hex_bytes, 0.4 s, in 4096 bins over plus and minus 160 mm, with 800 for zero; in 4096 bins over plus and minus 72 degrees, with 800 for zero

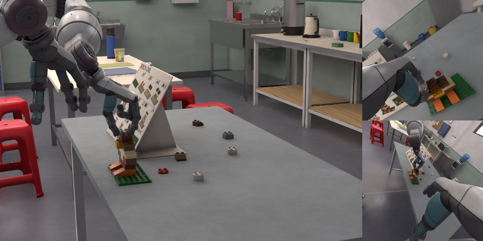R -272 259 1267, 1 100 0, 43 0 90, 119, tips 21 -14 152, 30 130 154, 6 130 155. L -183 426 1766, 2 100 1, -96 2 -28, 12, tips 22 -36 153, 24 -81 154, 9 -56 78. Base. Camera 554, 0 22 98, 100 2 0

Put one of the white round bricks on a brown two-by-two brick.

8008008008008008000008008008008008008008008008007F87FE8B9800800800FFF800800800800800800800800800800800800
